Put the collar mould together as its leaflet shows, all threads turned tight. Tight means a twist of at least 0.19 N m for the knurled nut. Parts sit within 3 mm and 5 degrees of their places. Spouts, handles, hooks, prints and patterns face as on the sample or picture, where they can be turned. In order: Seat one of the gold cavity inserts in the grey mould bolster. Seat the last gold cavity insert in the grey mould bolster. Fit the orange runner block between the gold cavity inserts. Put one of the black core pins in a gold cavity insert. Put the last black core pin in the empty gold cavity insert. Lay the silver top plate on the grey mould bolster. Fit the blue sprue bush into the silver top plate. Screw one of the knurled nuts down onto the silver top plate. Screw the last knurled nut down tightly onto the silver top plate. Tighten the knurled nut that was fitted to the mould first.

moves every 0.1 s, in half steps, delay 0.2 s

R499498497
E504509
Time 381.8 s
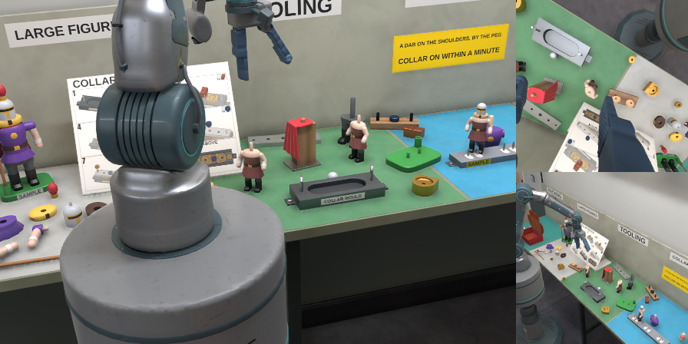C526 R489591552500600500411500455090e468476475

E513527
E522545
E524549
E517536
hold
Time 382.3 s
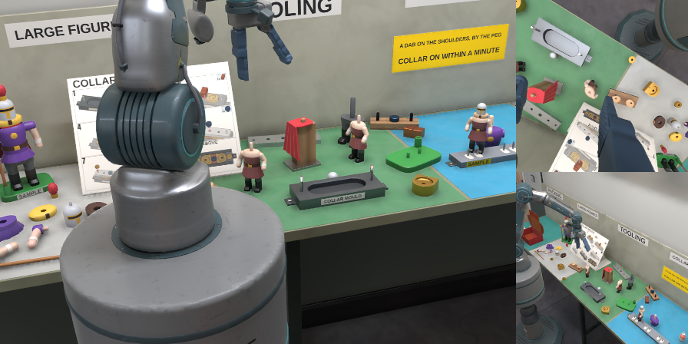C526 R489591552500600500411500455090e468476475

hold
hold
hold
hold
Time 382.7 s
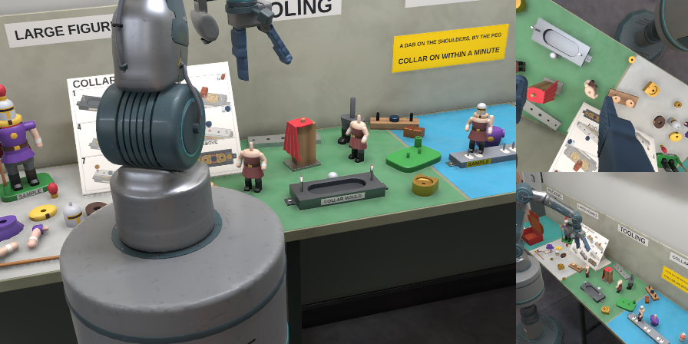C526 R489591552500600500411500455090e468476475

hold
R499498497
R499510497e499514502
R499528497e500532500
R498546495e501546503
R499552497e502548505
R499552497e501546507
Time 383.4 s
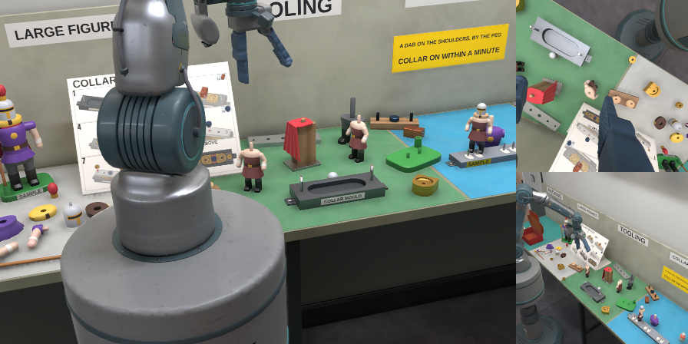C526 R489594552500600500411500455090e468479475

R499544497e501546503
R499530497e498544495
R499514497e498530495
hold
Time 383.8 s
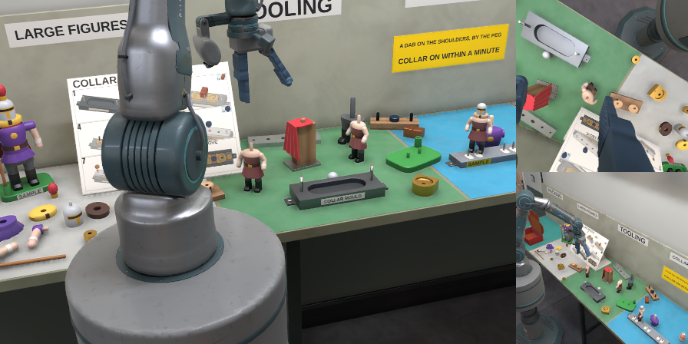C526 R489605552500600499411500455090e468488476

hold
hold
hold
hold
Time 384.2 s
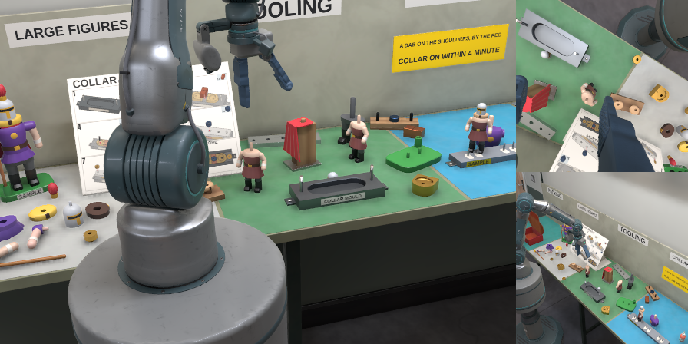C526 R489607552500600500411500455090e468492475

R491504491500494500475
R479514483500488500500
R462528474499476502500
R447540464499464502500
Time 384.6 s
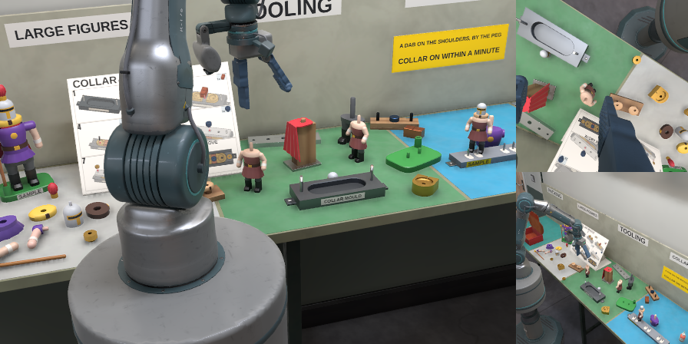C526 R488608551500600500412500453090e468492475

R429554452498452503500
R419564442498446503500
R412570437497442503500
R411570439497440503500
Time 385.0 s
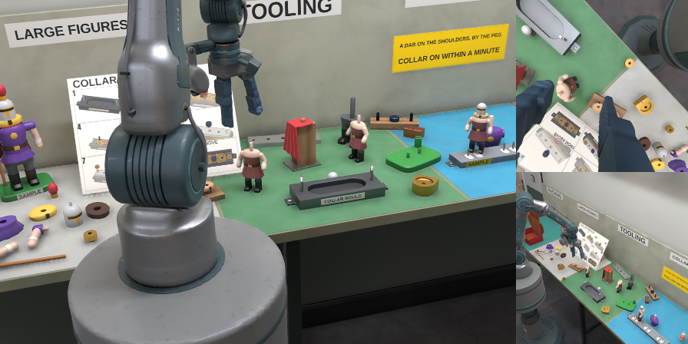C526 R474619542499600498431498428065e464491474

R411570438495440504500
R413572439496440505500
R412572438495442504500
R415568439497442503500
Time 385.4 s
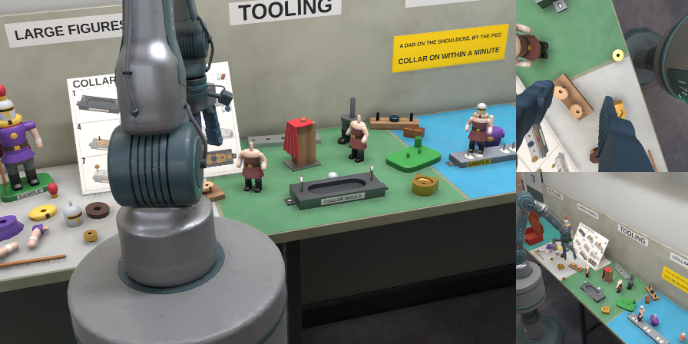C526 R459632532499600495462495408065e460492477

R423560447496448501500
R435550455496456503500
R454536468498470502500
R470522479500482502500
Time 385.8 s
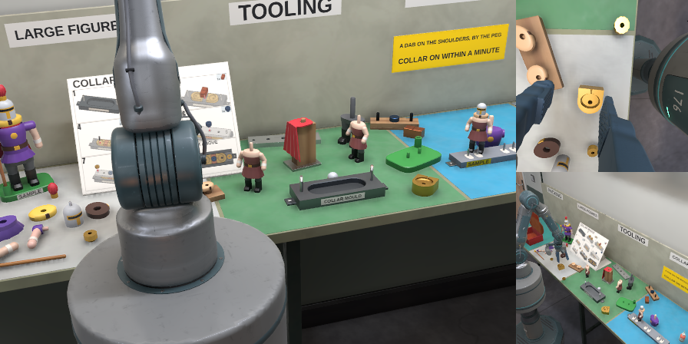C526 R443645521501600492499492400065e452495484

R487510489500492502500
hold
hold
hold
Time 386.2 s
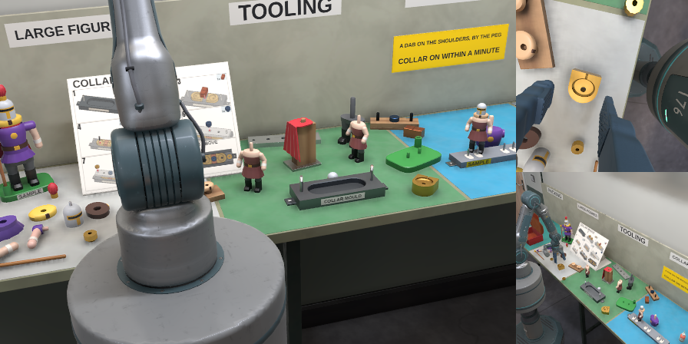C526 R437650517501600492511492401065e446498488

R500498500500500500500
hold
R500498498
hold
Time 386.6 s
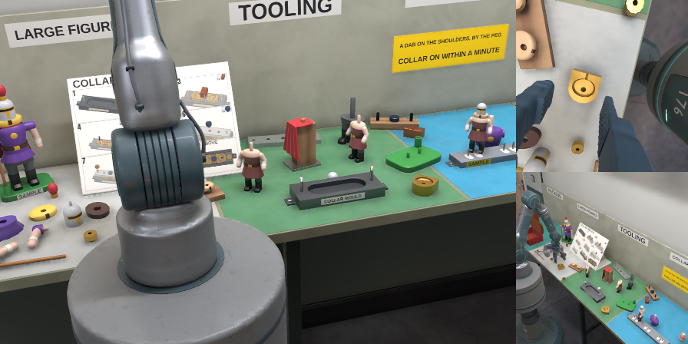C526 R438650518501600492511491401065e446498488

hold
R500496496
hold
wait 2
R500508498
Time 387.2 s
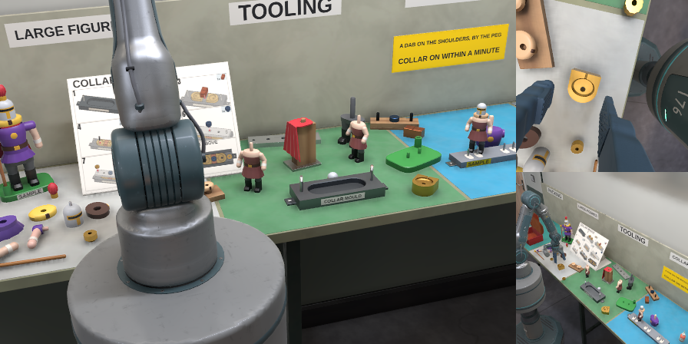C526 R438650517501600491511491401065e446498488

R502520498
R502538500
R502550500
R502552500
R502542500
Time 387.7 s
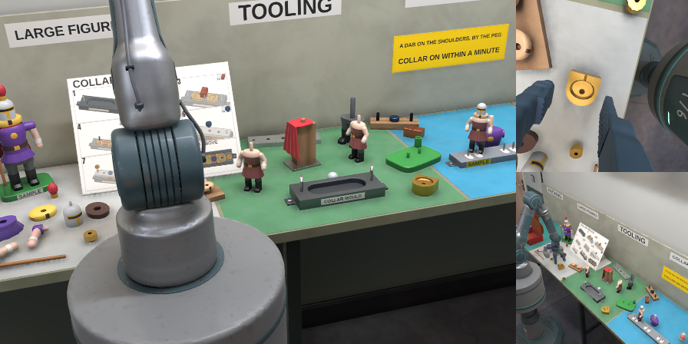C526 R438654517501600491511491401065e445500492

R500528502
R500516502
hold
R500500498
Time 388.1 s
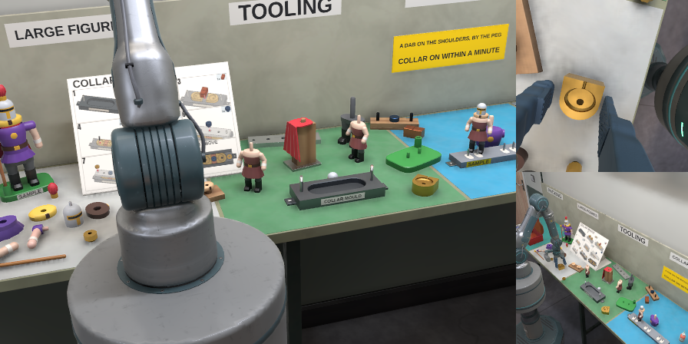C526 R438663518501600491511491401065e443506501

hold
R500498498500500500460
R500498498500500500460
R500498498500500500460
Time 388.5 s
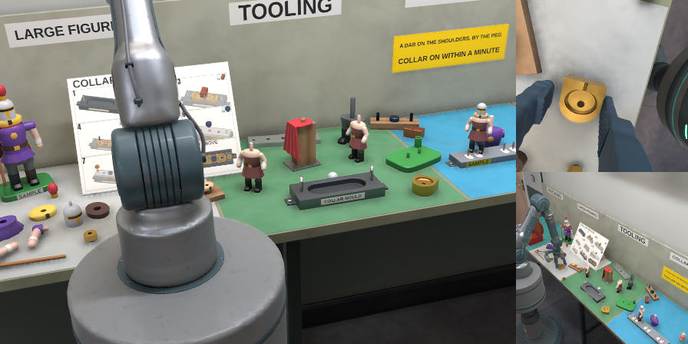C526 R438664518501600491511491401065e443507502

R500498498500500500490
R500498498500500500490
R500498498500500500490
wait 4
R500486498
R504468498500502500500
R518444500502512500500
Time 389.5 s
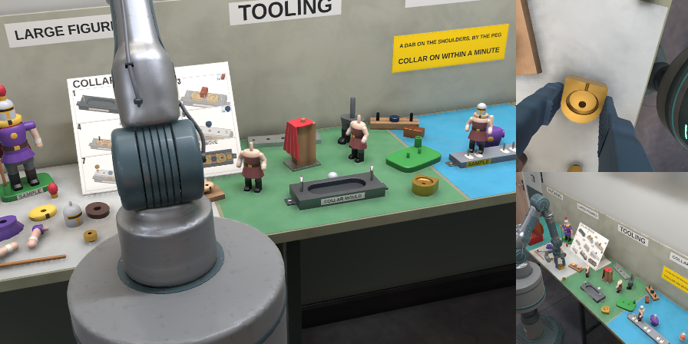C526 R438664518501600491511491401053e443507502

R536428502502524500500
R562434507502542500500
R580450511500556500500
R591468514500564498500
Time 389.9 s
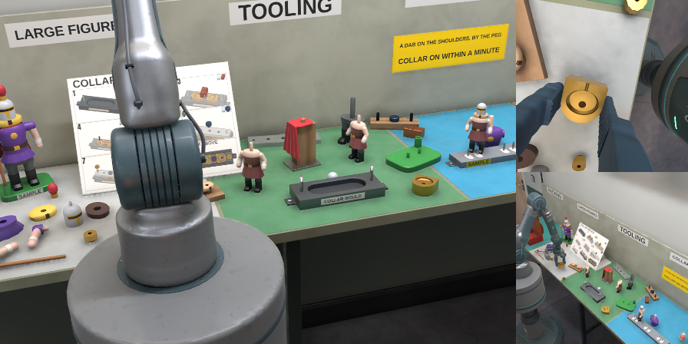C526 R443653518499600491500491400053e451499491

R594478516502566498500
R594484518501568498500
R594484520501568497500
R594484521501568497500
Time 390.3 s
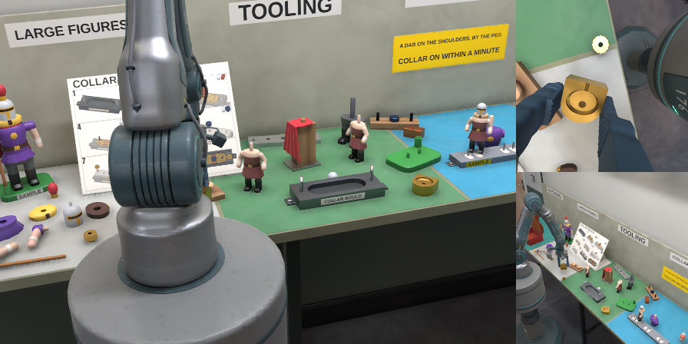C526 R458648521496600492463491408053e460497488

R592484525500568497500
R591486525500568497500
R590484530503568497500
R590484531502568497500
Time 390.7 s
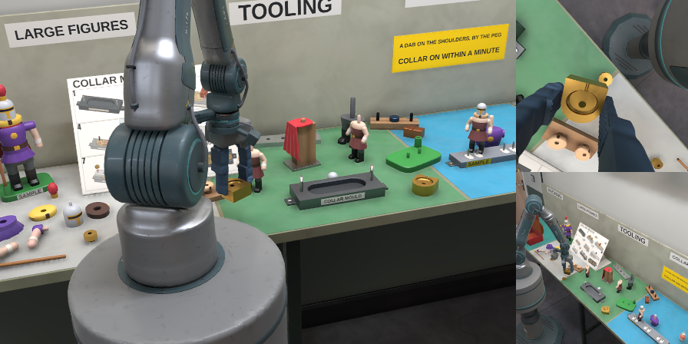C526 R477646525493600494425490435053e470497487

R588484534501568498500
R587484536501568498500
R587484540501568496500
R586484540500568496500
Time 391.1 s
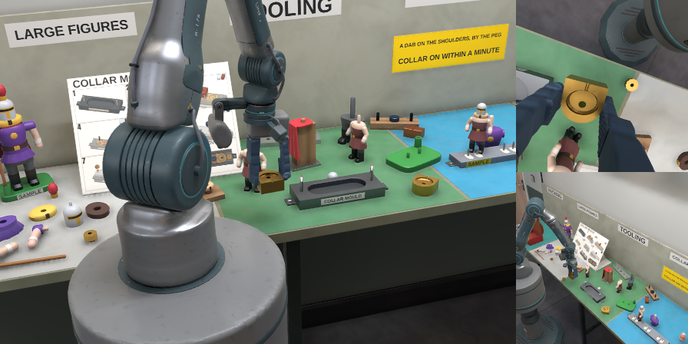C526 R494643531491600498403491477053e479499487

R584484544500568498500
R582484546502568498500
R581484546501568498500
R580482549501568497500
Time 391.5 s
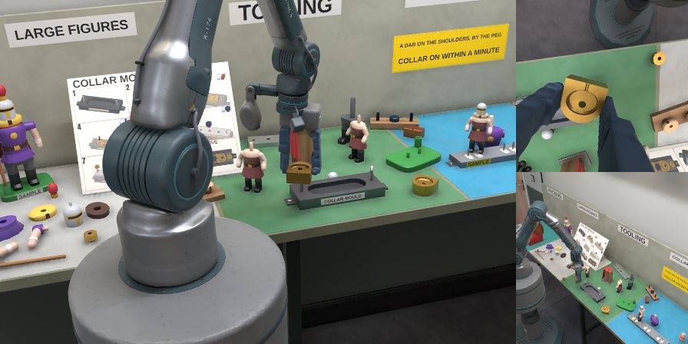C526 R514641541491600502405491530053e489503490

R581482550499568498500
R579486552501568497500
R577494555500566497500
R572508554500564497500
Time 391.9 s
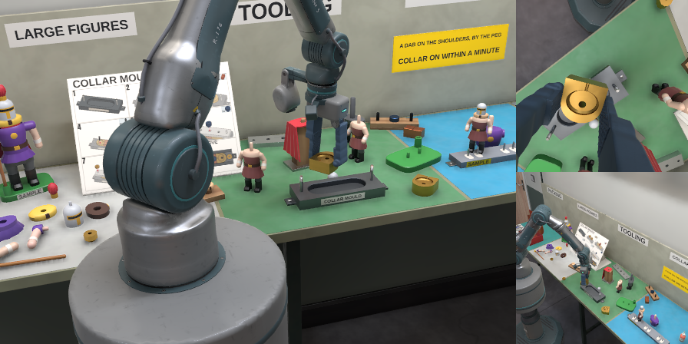C526 R528639550493600505425491566053e494507493

R566524552501560498500
R551546540501548498500
R537558526501534498500
R519554513501518498500
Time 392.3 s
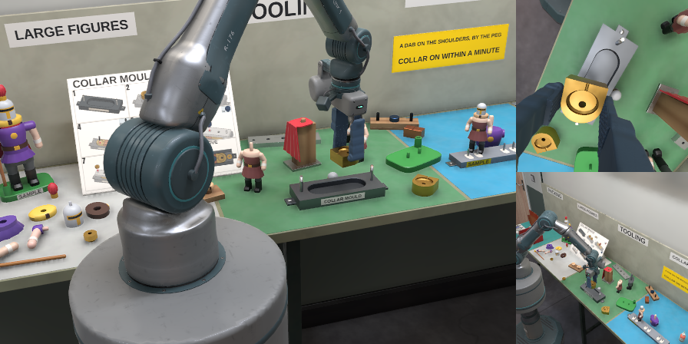C526 R545642563496600507465492593053e504518501

R507536504
R499516498
hold
hold
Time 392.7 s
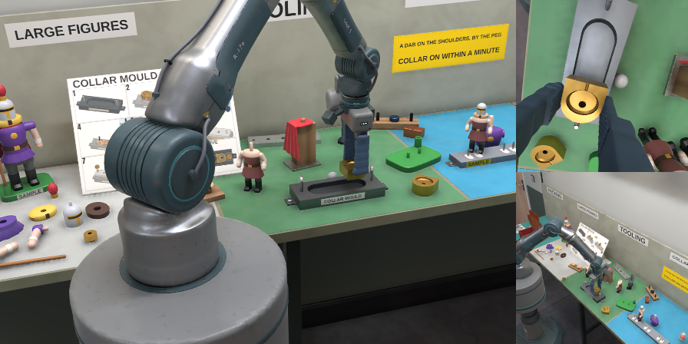C526 R548652566498600508476492597053e507523505

R499494496498500500500
hold
hold
hold
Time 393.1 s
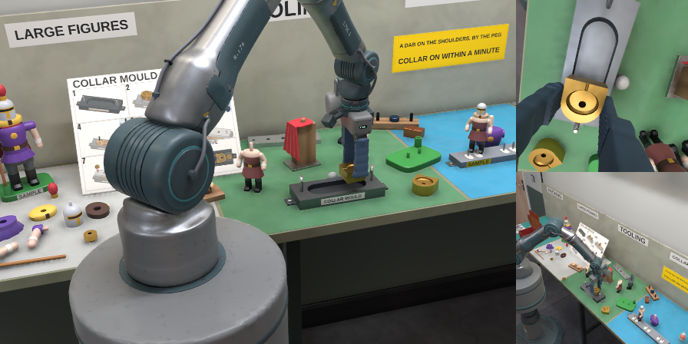C526 R548653565498600508476492597053e507524505

hold
R499492498
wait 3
R499494498
R499498498
R499502498
R499504498
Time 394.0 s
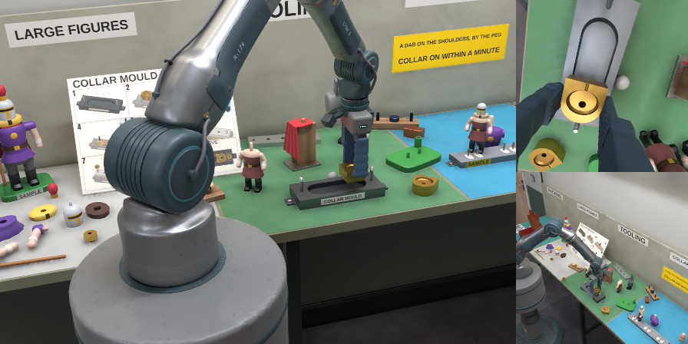C526 R548653565498600508476492597053e507524505

R499504498
R497504495
R497506495
R499506496
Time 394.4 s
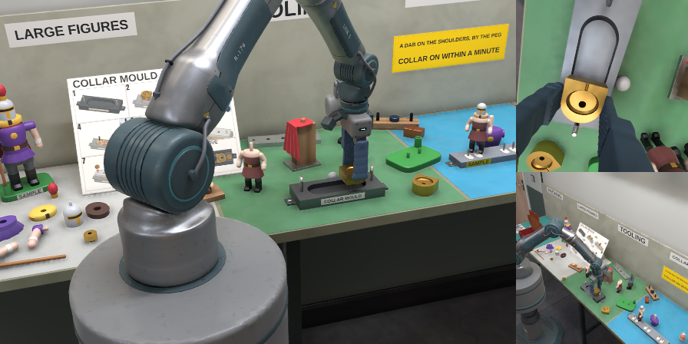C526 R548655566498600508476492597053e507525506

R500506498
R500504498
R499504498
R499504498
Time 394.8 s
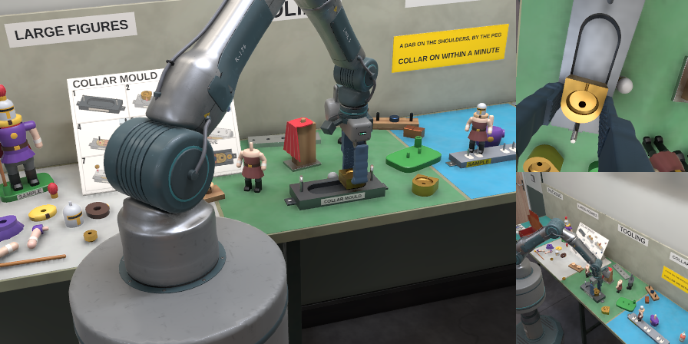C526 R548658565498600508476492597053e508526507

R499504498
R499504498
R499504496
hold
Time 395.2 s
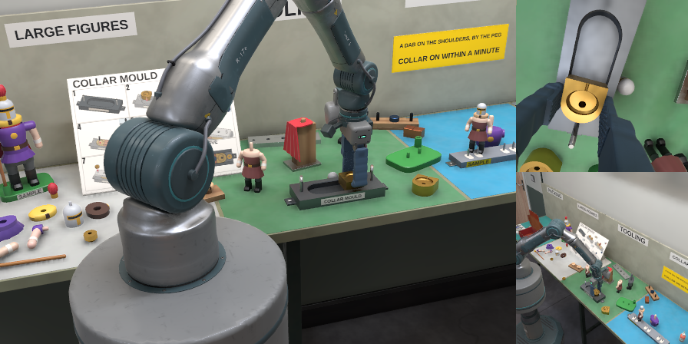C526 R548660566498600508476492597053e508527508

hold
R499494498
hold
hold
R500498498500500500510
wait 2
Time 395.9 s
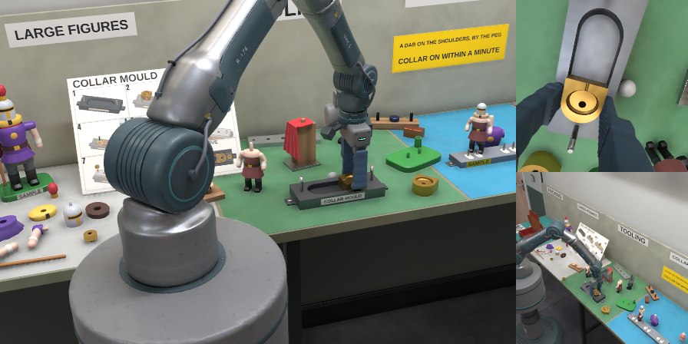C526 R548661565498600508476492597053e509528508

hold
hold
hold
R498482500
R500466500500498500500
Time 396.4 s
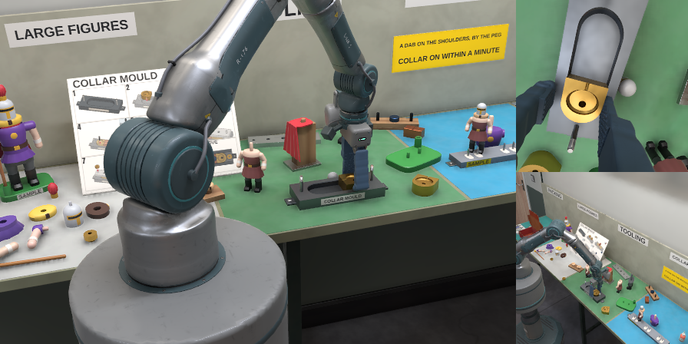C526 R548661565498600508476492597063e509528508

R511440498500492500500
R526428494500484500500
R562432492502466501500
R594454487502448501500
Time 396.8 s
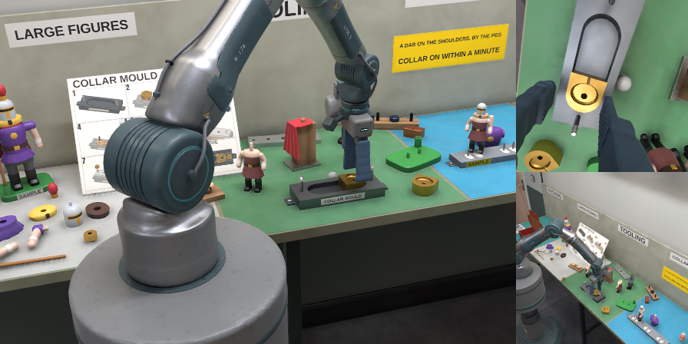C526 R549653566498600507473492596063e508525506

R622478484500434500500
R627494483500430500500
R614510484500436500500
R588524486500450500500
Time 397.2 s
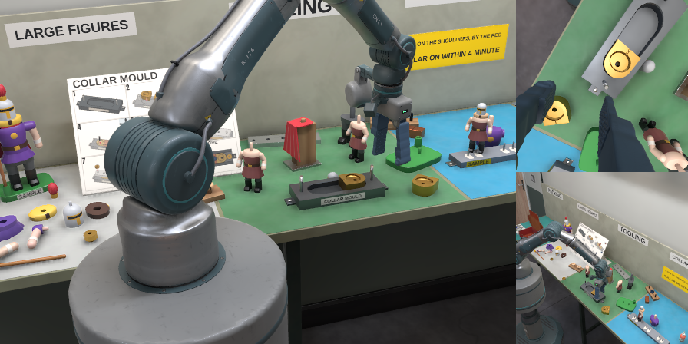C526 R569645563495600507440492580063e515527502

R554532490501468499500
R525530496
R505518496500496497500
hold
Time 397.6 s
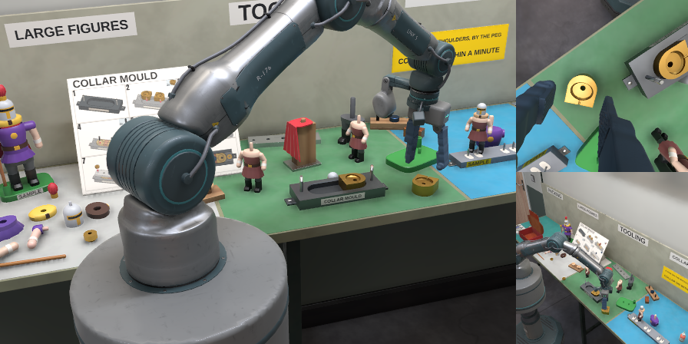C526 R585651562492600505418491557063e526540503

R499498498
hold
hold
R498512497
R498526497
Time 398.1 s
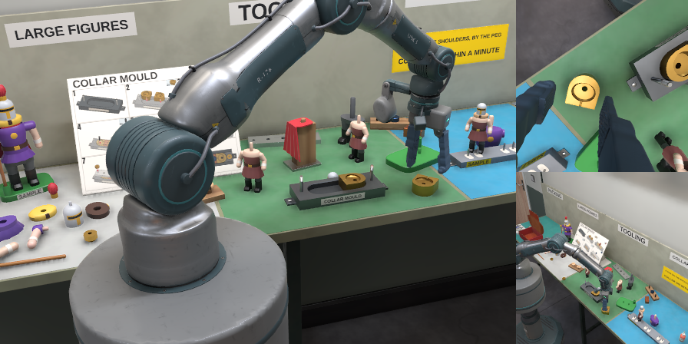C526 R585652561493600505418492557063e527542503

R498542497
R500546497
R502538496
R504524495
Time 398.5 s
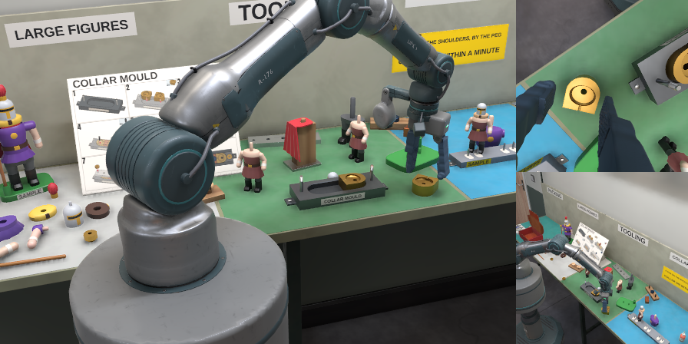C526 R585657561493600505418492557063e528545504

R501508494
hold
hold
R499498498501500502460
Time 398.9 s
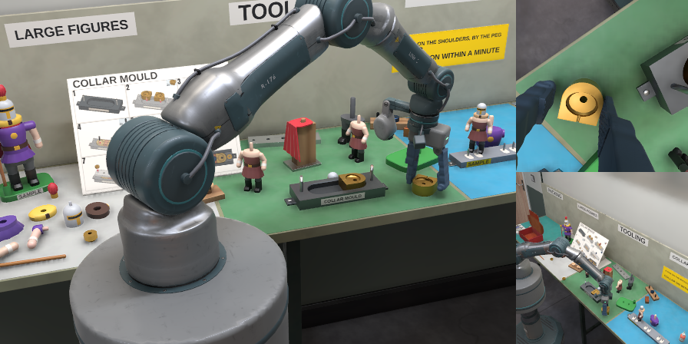C526 R586664561493600505418492557063e529548505

R499498498501500502460
R500498497500500500460
R500496497500500500460
R499496498500500500490
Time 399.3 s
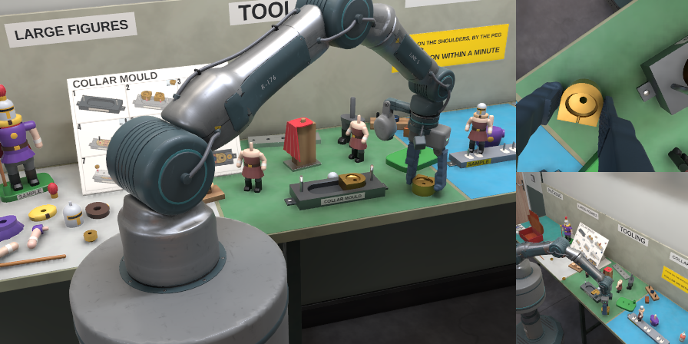C526 R586664561493600505418491557053e530549505

R499496498500500500490
R498496497500500500490
hold
hold
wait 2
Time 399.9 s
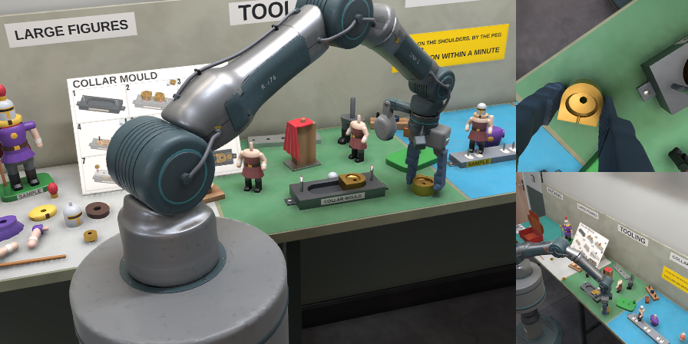C526 R586664561493600505418491557053e530549505

R499482498
R497466495500502500500
R488438489500506497500
R468416479500512497500
R435414465499522498500
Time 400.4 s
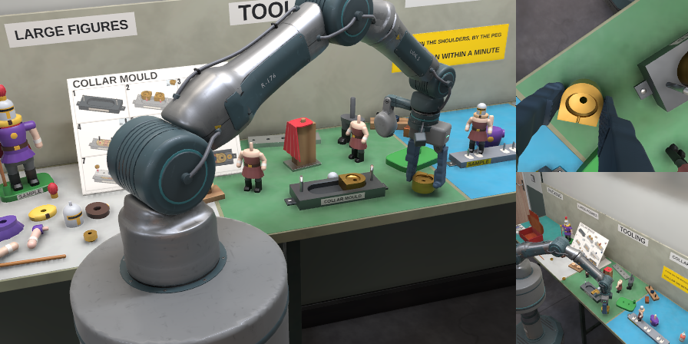C526 R585661561492600505419491558053e529547504

R408428455498532501500
R383454454498538501500
R372470467500544500500
R365484487499546501500
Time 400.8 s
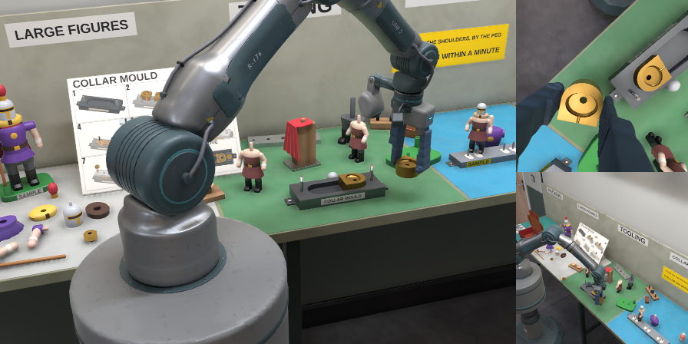C526 R572646554494600507430491571053e520529499

R364490505499546502500
R369500524499544502500
R378510536500542500500
R406528539500532500500
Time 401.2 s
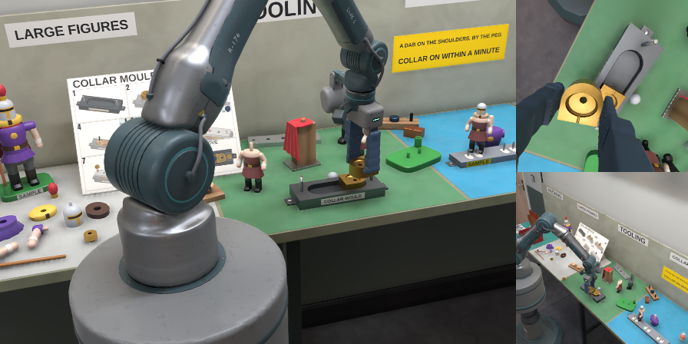C526 R542645553496600508459491591053e502513496

R433544531500522500500
R465548519501512502500
R486536506
R498516500
